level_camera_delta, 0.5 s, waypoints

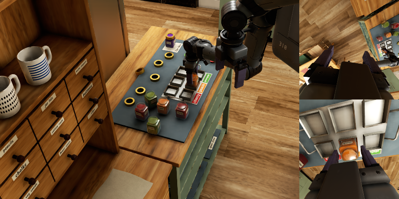R 125 1256 1536, 1 100 0, 41 0 91, 70. L 191 750 919, 0 100 0, -43 0 90, 94. Base. Camera 1333, -6 67 74, 100 8 0

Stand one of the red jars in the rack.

R481435446 L500500500 B500500500
